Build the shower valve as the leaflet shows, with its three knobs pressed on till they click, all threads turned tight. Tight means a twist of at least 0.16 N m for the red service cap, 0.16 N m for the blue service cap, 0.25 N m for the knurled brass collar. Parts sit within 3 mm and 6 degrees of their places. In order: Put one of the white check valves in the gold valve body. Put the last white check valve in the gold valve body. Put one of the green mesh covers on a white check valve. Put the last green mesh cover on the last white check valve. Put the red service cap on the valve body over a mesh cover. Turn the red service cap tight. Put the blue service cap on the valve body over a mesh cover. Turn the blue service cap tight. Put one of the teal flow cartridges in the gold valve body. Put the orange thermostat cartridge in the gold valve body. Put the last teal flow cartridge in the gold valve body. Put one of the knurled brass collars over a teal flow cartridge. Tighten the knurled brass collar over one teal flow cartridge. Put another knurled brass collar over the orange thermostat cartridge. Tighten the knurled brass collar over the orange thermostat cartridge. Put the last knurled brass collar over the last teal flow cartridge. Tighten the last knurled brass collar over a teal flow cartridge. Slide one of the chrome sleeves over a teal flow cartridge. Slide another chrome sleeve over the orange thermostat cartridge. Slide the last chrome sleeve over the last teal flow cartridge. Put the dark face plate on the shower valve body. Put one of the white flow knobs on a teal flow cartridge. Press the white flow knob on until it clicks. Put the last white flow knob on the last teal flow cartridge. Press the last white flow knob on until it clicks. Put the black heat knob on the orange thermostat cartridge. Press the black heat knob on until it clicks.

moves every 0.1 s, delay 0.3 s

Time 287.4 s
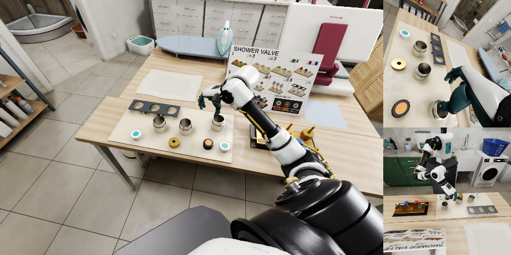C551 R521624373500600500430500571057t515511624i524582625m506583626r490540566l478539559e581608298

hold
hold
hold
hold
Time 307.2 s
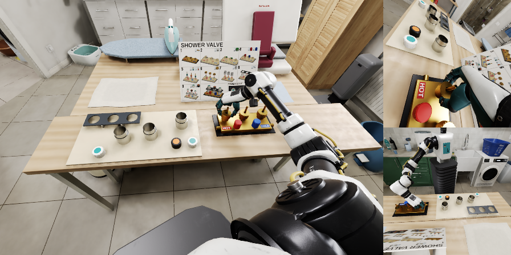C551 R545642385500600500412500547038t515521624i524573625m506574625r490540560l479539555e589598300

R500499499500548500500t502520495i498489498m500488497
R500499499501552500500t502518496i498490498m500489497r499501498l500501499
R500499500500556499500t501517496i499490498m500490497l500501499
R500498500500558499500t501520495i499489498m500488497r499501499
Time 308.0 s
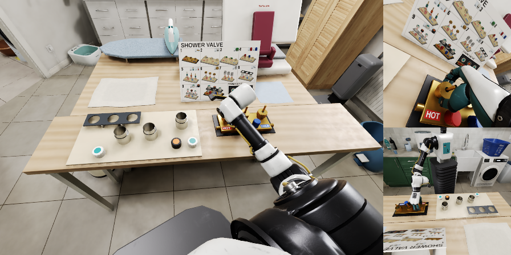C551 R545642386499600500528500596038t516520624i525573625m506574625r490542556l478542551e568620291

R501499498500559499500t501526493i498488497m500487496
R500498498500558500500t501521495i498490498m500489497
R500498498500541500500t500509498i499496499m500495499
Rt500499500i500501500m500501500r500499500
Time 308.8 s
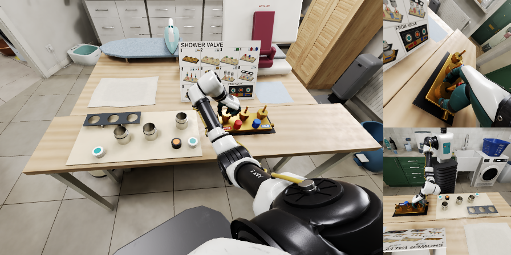C551 R545642385500600500598500518043t516518624i525574625m506575625r490542556l478542551e538617305

R500498499501440500500t500498500i499502500r500499506l501497504
R500497499501440500500r500500504l501498505
R499498499501441500500r500500502l500500503
R499497499501440500500r500500502l500500503
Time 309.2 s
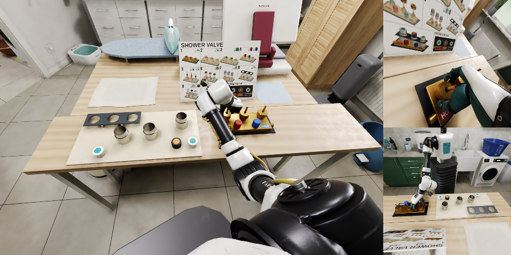C551 R545643385500600500560500580054t515512624i524581625m506581626r490540561l478540554e555623294

R498498499500442501500r500500502
R498497499500444501500r500500502l500500502
R498497499500448501500r500500502
R499497500500452501500
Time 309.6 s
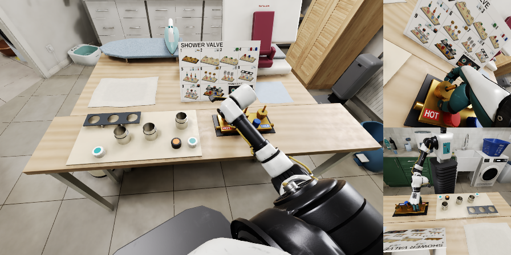C551 R545643385501600500486500599053t515513624i524580625m506581626r490540564l478539558e583612290

R500498500500455501500l501500501
R500497501500455501500
R500497500500455501500
R499497500500454500500t500505500i500495500m500495500
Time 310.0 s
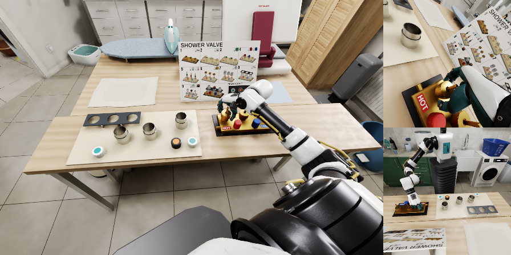C551 R545643385501600500429501570053t515513624i524580625m506581626r490540566l478540559e592599295

R499498499500450500500
R498498499500452500500t500505500i500495500m500495500
R498497499500467501500t500504500i499500500m500499500
R499498498500490500500t500504500i500501500
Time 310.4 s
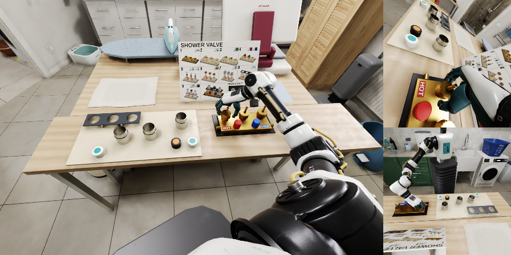C551 R545643385501600500401500517047t515516624i524577625m506578626r490540566l479539560e582599306

R502498498500519499500t500506499i500497500m500496499
R502498498500540499500t501520496i499489498m500489497r500500498l500500498
R501498497500549500500t503531491i499483497m499484495r500500497l500500497
R499498498501549500500t503532490i498481496m499482494
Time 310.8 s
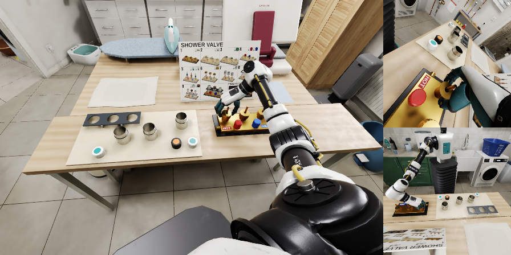C551 R545643385500600500400500497043t515519624i524576625m506576625r490540566l479539560e576599310

R499498498501547500500t504533489i498480495m499481493r500500497l501500497
R498498499501546501500m500481494r500500497
R499498499501546501500t504531490i498482496l501501498
R499498499500548500500t504529491i498483496m500483495r500500497l500500498
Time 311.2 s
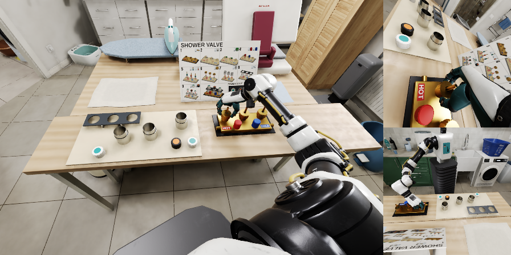C551 R545643385501600500417501556038t514522624i524574625m506574625r490540563l479540557e591598298

R499498499500550500500t504526492i498485497m500486496l500500498
R499498499500554500500t503521494i497487497m500488496r500501497l500500498
R499498499501557500500t503519496i498489498m500489497l500501498
R499498499501559499500t502517496m499490497
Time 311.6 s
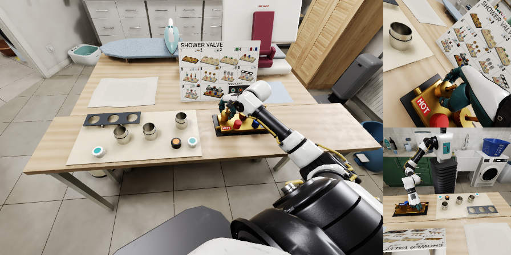C551 R545643385500600500467500594038t515521624i525574625m506574625r491540559l479540554e588606291

R499498499500559499500t502518496i498490498r499501499l500501499
R499498499499559499500t501519496r499501499l500501499
R500498499499560500500t502524494i498487498m500488497
R500498499500559499500t502529492i498485497m500486496r500501499
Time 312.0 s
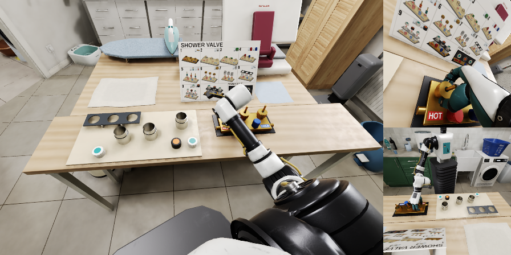C551 R545643385499600501541500591039t516520624i524574625m506573625r490541557l479541552e563622292

R500498499500559499500t502530491i498484497
R499498499500547499500t501516497i499493499m500493498
R500498499500526500500t501500500i500501500m500501500r500499500
R500498499500497500500t501498500i500503500m500502500
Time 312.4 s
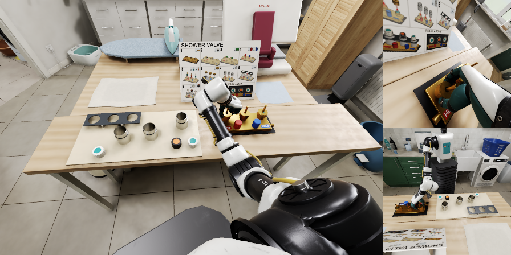C551 R545643385499600500594500534038t516520624i524573625m506572625r490542556l478542551e541619302

R500498499500469500500t501496500i500505500m500504500
R500498498500449500500t500494500i500507500m500507500r500499502l500499501
R500498498500441500500i500504500r500499504l501497503
R500498499501441500500t499497500r500501505l500498505
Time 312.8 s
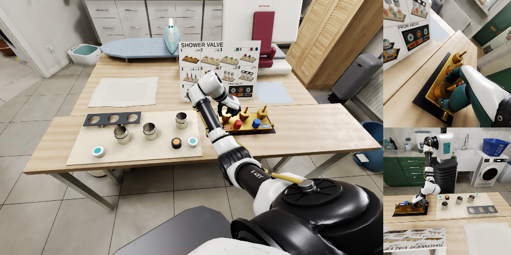C551 R545643385500600500596500528044t516517624i524576626m506575626r490541556l478542551e539618303

R499498499501441500500m500501500r500500506l500499503
R499498499501441500500t500501500l500500502
R499498499500441500500r500499504l501500502
R499498499500441500500
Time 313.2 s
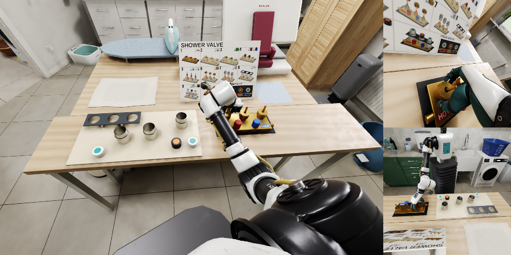C551 R545643386500600500548500588054t515512624i524581626m506581626r490541562l478539556e560622293

R498498499500444501500
R498497499500447501500r500500501l500500502
R499497499500451501500
R500497499500453501500l500500502
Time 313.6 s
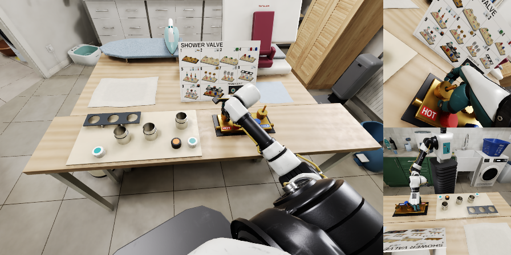C551 R545643385501600500474500597053t515513624i524581626m506581626r490540565l479539557e586609291

R500498500500455501500
R500498500500455501500
R499498500500454501500t500505500i500495500m501495500
R499498500500451500500
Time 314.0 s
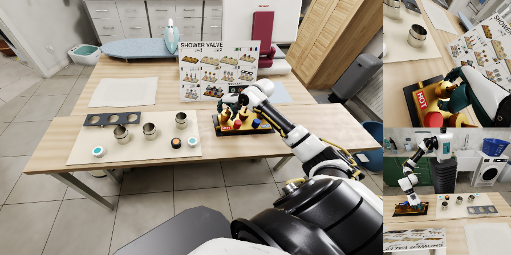C551 R545643385501600500422501562053t515513624i524581626m506581626r490540566l479539559e592599297

R498498499500450500500t500505500i500495500m500495500
R498497498500464500500t500504500i500499500m500499500
Rt500504500
R500498498500496499500t500505499i500497499m500497499
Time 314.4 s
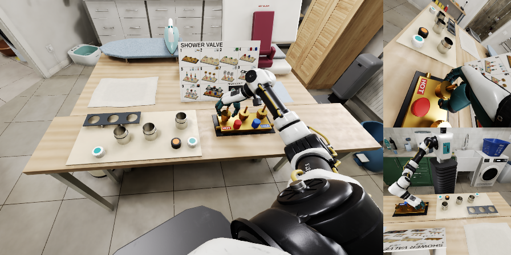C551 R545643386500600501400500504044t515518624i524576626m506577626r490540566l479539560e578600309

Rt501518496i499490498m500490497r500500498l500500498
R499498499500500500500t502530491i498483496m499484495r500500497
Rt503534489i498483496m499483495l501500497
Rt503535489i498482496m499483495r500500497
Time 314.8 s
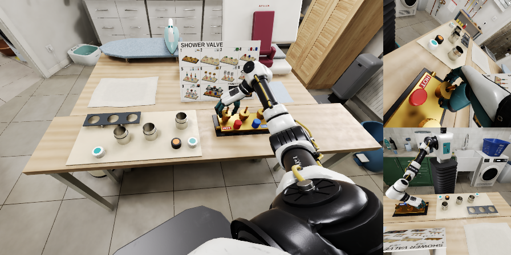C551 R545643385500600500401500488040t515520624i524574625m506575625r490540566l479539559e573599312

R500498499500509500500t503535488r500500497l501501497
R500498499501528499500t503534489r500500497
R501498499501544499500t502530491i498485497m500486496r500500497l500500498
R501498498501549500500t501526493i498487497m500488496r500500497l500500498
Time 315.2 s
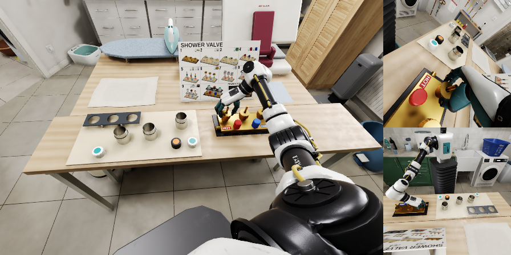C551 R545643385500600500400500491038t515520624i524573625m505573625r490540562l479539556e573599312

R501498499500548501500t501521495i499489498m501490497l500500498
R500498499500546501500t500517496i499491498m501491497r500501498l500501498
R499498499500544500500t501514497i499492499m500492498
R499498499501545500500t501514497r499501499l500501499
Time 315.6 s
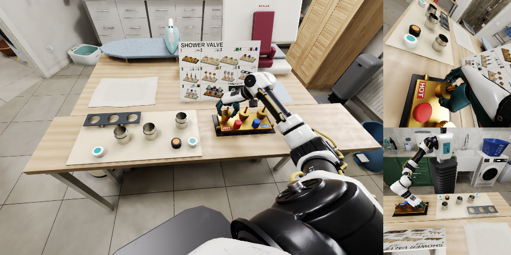C551 R545643385500600500412500548038t515521624i524574625m506574625r491540559l479540553e590599300

R499498499501547500500t501518496i498490498m500490497r499501499l500501499
R500498499501551500500t502525493i498486497m500487496
R500498499500555500500t502527493m500486496r500501499
R500498500500557500500t502527492i498485496r500502499
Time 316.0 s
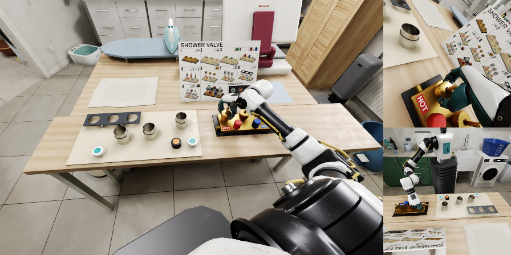C551 R544643385500600500454500589039t515520624i524574626m506574625r490541557l479541552e591603292

R500498500500558499500i498485497
R500498499500560499500t502526493i498486497
R501498499499559499500
R501498499499559499500t502524494i498488497m499488496
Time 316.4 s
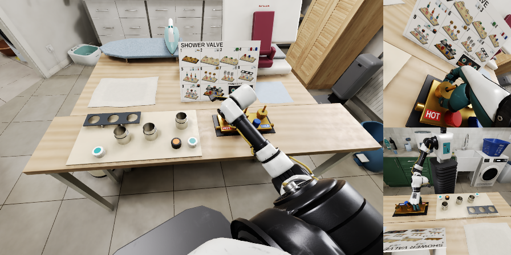C551 R545643386499600500527500596038t515520624i524573625m507573625r490543556l478542551e569620291

R501498499499559499500t501522495i498489498m499489497
R500498498500558499500t501519495i498491498m500491497
R500498498500544499500t500509498i499496499m500496499
Rt500499500i500501500m501500500
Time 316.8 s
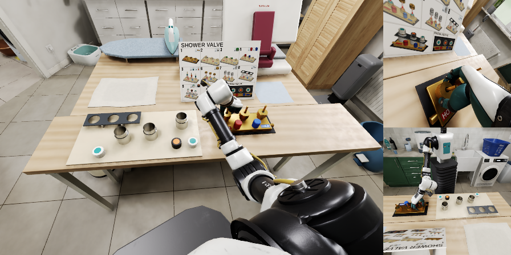C551 R545643386499600500587501549038t516520624i524573625m506573625r490543556l478542551e544621299

R501498498500491500500t500497500i500502500m500502500
R501498498500464500500t500496500i500504500m500504500
R500498498500447500500t500494500i500507500m500508500r500499502l500499502
R500498499501442500500t499495500i500505500m500505500r500500504l500499503
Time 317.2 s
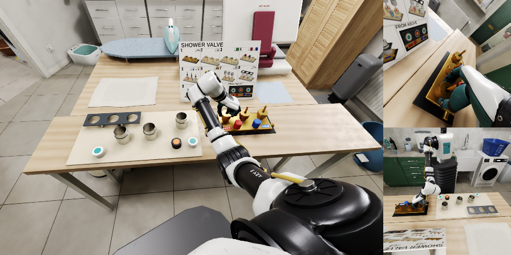C551 R545643385500600500599500517042t516518624i524575625m507575625r490543556l478542551e537617305

R500498500501442500500t500497500r500499504l501497504
R500498500501441500500t499500500r500498506l501499505
R499497499500441500500t500501500l500500503
R498497498500441501500i499500500r500500503l500500503
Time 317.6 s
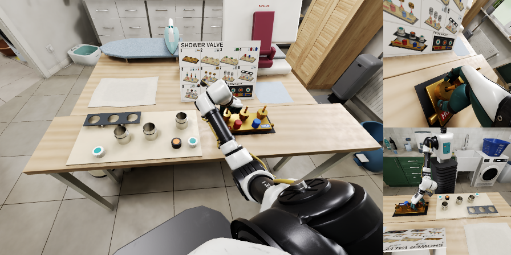C551 R545643386500600500563500578054t515512624i524581625m506581625r490542559l478540554e554623294

R498497499500442501500r500500502
R499498499500443501500r500500502
R499498499500447501500l500500501
R499497499500451501500
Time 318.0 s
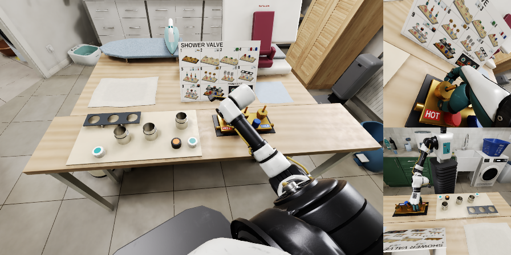C551 R545643385501600500490500599053t515513624i524581625m506581625r490541564l478539558e581613290

R499497500500454501500
R500497501500456501500
R500498501500455501500
R500498500500454500500t500505500i500495500m500495500
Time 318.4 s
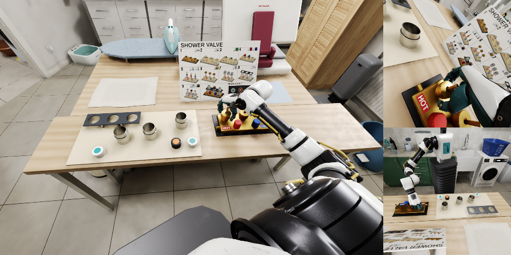C551 R545643385501600500430501571053t515513624i523581625m506581625r490541566l478539559e592600295

R499498499500451500500
R498497499500454500500t500505500i500495500m500495500
R498497498500469501500t500504500i500501500m500499500
R499498498500493500500t500504500i500502500m500501500
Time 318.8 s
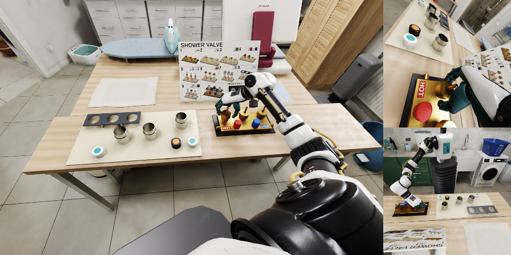C551 R545643385501600500402500519047t515516624i523578625m506577625r490541566l478539559e582600306

R501499498500522499500t500508499i500496500m500496499
R502498498500541499500t501521495i499488498m500489497r500500498l501500498
R500498497500548500500t503533490i499482496m499483495r500500497
R499498498501548500500t504532489i498482496m499482494l501501497
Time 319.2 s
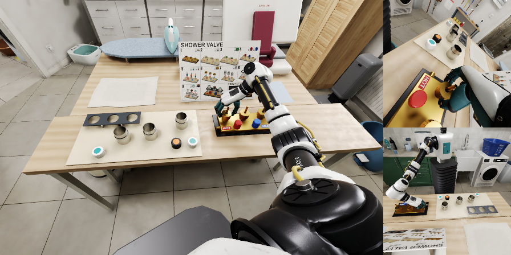C551 R545643385500600500400500503043t515519624i523577625m506576625r490541566l478539559e578599309

R499498499501546501500t505533489i498481495m499480493r500500497
R499497499501545501500m500481494r500500497l501500498
R499497499501545500500l500500498
R498498499500548500500t504530490i498482496m500482494r500500497l500500498
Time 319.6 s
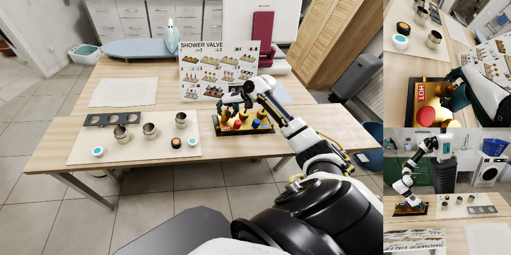C551 R545643385500600500421500561038t514522624i524574625m506575625r490541562l479540556e591599297

R499498499500552500500t504527492i498484497m499484495l500500498
R499498500501556500500t504524493i498487497m499487496r500501497l500501498
R499498500501558500500t504521495i498488498l500501498
R499498500500558500500t503519496i498489498m500489497
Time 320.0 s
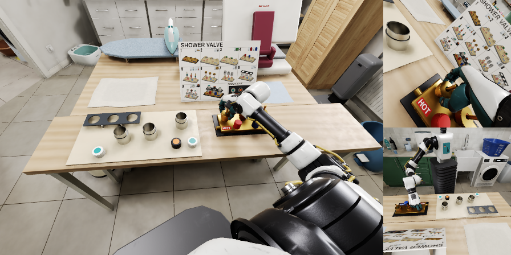C551 R545643385500600500472500596038t514521624i525574625m506574625r490540559l479540554e587608291

R500498500500559500500t502518496i498490498m500490497r499501498l500501499
R500498499499558499500m500491498l500501499
R500498499499558499500t502520495
R500498499499559499500t502524494i498489498m500490497r500501499
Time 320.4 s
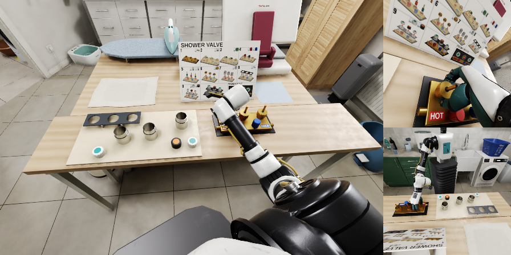C551 R545643386499600500546500589039t515520624i524573625m506573625r490541557l478541552e561622292

R500498499500558499500m500489497r500501500
R500497499500543499500t501511498i499495499m500495499
Rt500499500i500501500m500501500r500499500
R500498499500491500500t501497500i500503500m500503500
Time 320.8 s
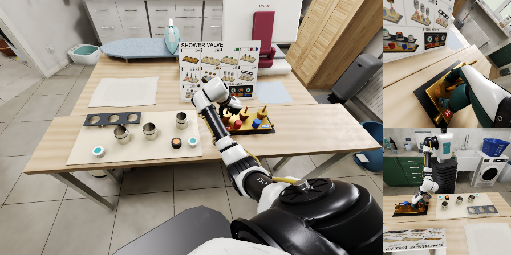C551 R545643385499600500595501531039t515520624i524573625m506573625r490542556l478542551e540619303

R500498498500464500500t501496500i500505500m500505500
R500498498500447500500t501494500i500507500m500507500r500499502l500499501
R500498498501442499500i500504500m500505500r500499506l501498505
R500498499501442500500t500498500m500502500l500499504
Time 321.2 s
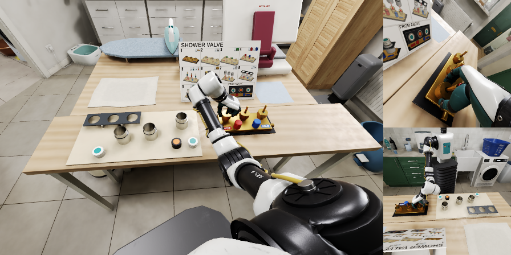C551 R545643385499600500595501531045t515516624i524576625m506576625r490542556l478542551e540619302

R499499499500442500500l501498504
R499498499500442500500r500500502l501498503
R499498499500442500500r500500502l501499503
R499498499500442501500r500500502
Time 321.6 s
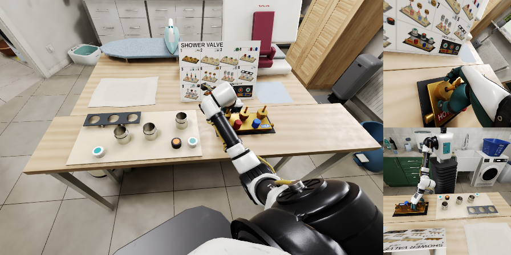C551 R545643386500600500547500589053t515513624i524580625m506581626r490541562l478540555e561622292

R499498499500444501500r500500502
R499498499500447501500r500500502l500500502
R499497499500451501500r500500502
R499497500500455501500
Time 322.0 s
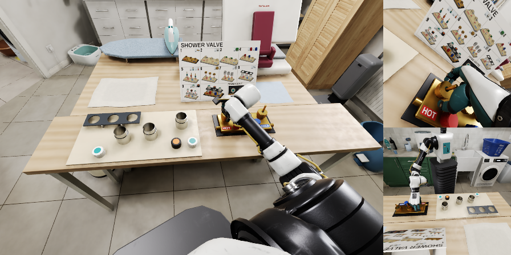C551 R545643385501600500472500596053t515513624i524580625m506581626r490540564l479539558e586609291

R500498500499456501500
R500498500499456501500
R500498500500454501500t500505500i500495500m501495500
R499498500500451500500
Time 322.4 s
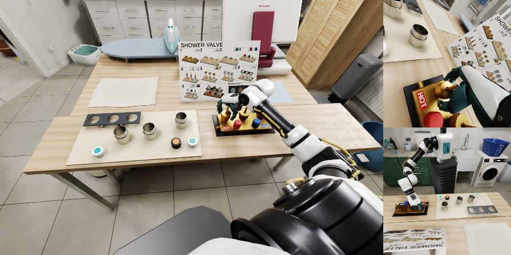C551 R545643385501600500421501562053t515513624i524580625m506581626r490540566l479539560e591599297

R498498499500454500500t500505500i500495500m500495500
R498497498500470500500t500504500i500499500m500499500
R500498498500488500500t500504500i500501500m500501500
Rt500507499i500496499m500496499l500500499
